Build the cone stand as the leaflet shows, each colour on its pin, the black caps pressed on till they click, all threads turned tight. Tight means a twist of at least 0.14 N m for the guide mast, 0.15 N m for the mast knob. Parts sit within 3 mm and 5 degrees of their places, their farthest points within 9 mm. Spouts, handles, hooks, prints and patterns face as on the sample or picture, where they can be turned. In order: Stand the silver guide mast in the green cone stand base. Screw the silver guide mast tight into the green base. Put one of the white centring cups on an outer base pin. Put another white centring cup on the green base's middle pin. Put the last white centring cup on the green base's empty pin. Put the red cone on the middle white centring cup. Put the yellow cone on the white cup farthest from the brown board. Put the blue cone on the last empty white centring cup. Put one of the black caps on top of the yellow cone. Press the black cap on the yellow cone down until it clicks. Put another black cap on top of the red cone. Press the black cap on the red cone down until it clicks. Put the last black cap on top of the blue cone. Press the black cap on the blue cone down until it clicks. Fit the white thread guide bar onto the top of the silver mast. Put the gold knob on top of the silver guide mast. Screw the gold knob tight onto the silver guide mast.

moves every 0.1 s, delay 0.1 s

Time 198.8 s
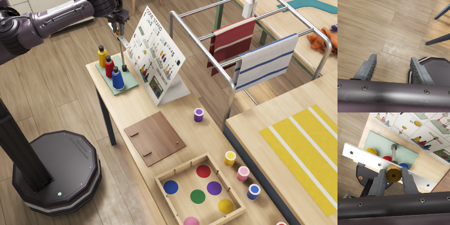C554 R436768562500600500575500434029e437674492 L280804623531591528567500426064e226676581

R500500499500556500500e499501503
R500500499500556500500e499501503
R500500499500555500500e499501503
R500500499500555500500e499501503
R500500499500555500500e499501503
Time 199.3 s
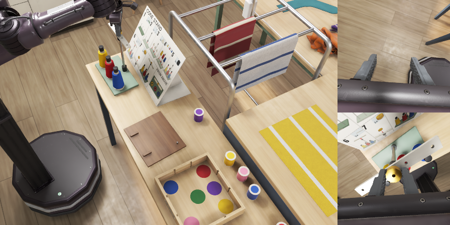C554 R436768562500600500480500402029e437674492 L280804623531591528567500426064e226676580

R500500499500555500500e499501503
R500500499500556500500e499501503
R500500499500556500500e499501503
R500500499500555500500e499500503
R500500499500555500500e499500503
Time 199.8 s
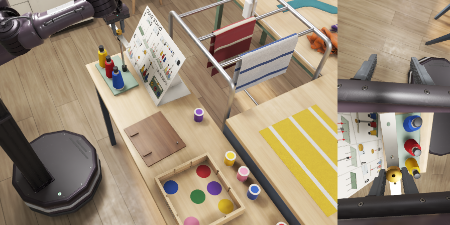C554 R436768562500600500405500469029e437674492 L280804623531591528567500426064e226676580

R500500499500556501500e499501503
R500500499500556501500e499499502
R500500499500555500500e499500503
R500500499500555500500
R500500499500552500500
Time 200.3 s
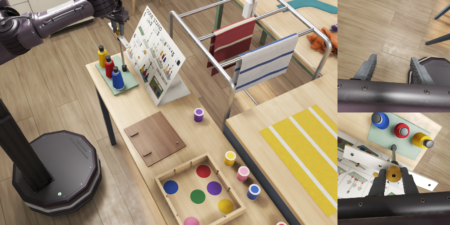C554 R436768562500600500427500568029e437675492 L280804623531591528567500426064e226676581

R500500499500532500500
R500500499500511500500
hold
hold
R500500499500499500510
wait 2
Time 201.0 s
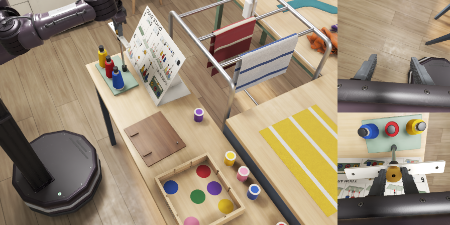C554 R436768562500600500449500586029e438678491 L280804623531591528567500426064e226676581

hold
hold
hold
R500499498500496500500
R500499498501477500500e498493502
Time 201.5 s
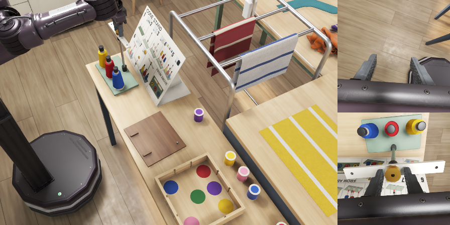C554 R436768562500600499447500585039e438678492 L280804623531591528567500426064e226676581

R500499498501456500500
R499499498500446500500
R499500498500445500500e495488506
R500500499500445500500
R500499499500444500500
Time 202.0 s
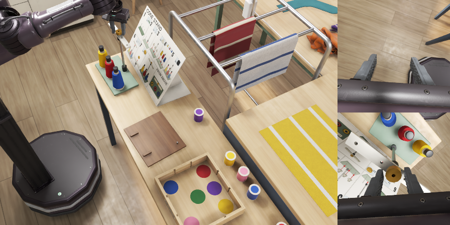C554 R436768562500600500400500505039e436671493 L280804623531591528567500426064e226676580

R500499498500444500500e494487505
R500499498501445500500
R500499498501445500500
R500499498500445500500e496495505
R500499499500445500500e499500503
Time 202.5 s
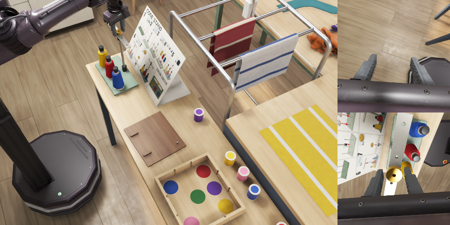C554 R436768562500600500446500416039e434665494 L280804623531591528567500426064e226676580

R500500499500444500500
R500500498500444500500e499500502
R499499498501445500500e501504500
R500500498501445500500e500502501
R500499498500445500500e500501501
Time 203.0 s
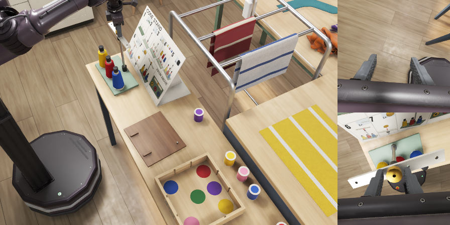C554 R436768562500600500547500412039e434665494 L280804623531591528567500426064e226676580

R499499498500445500500
R500500499500444500500e499500502
R500499499500444500500e501504501
R500500498500445500500
R500499498501445500500e500501501
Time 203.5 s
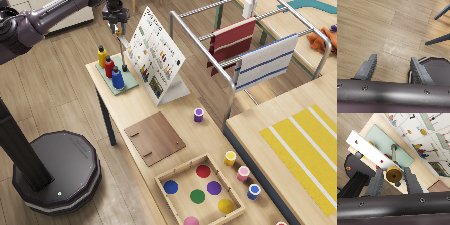C554 R436768562500600499600500498039e433665495 L280804623531591528567500426064e226676580

R499499498501445500500
R500500498500445500500e499501503
R500499499500444500500e501504501
R500500499500444500500
R500500499500449500479
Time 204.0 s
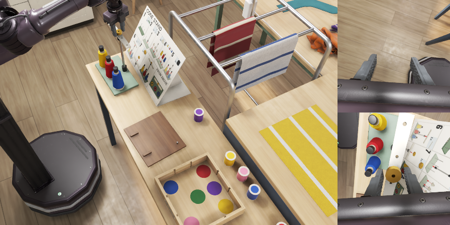C554 R436768562500600500551500586039e433664495 L280804623531591528567500426064e226676580

R499499498500468500500
hold
R500499498
hold
R501500498500500500500
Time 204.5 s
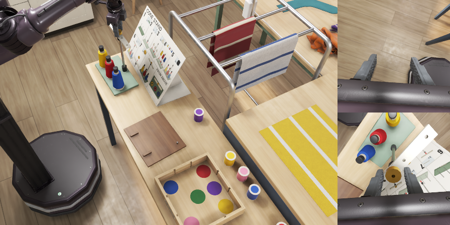C554 R436768562500600500525500597039e432662495 L280804623531591528567500426064e226676580

hold
R499499499
hold
hold
R499499499500504500500
R499499499500523500500
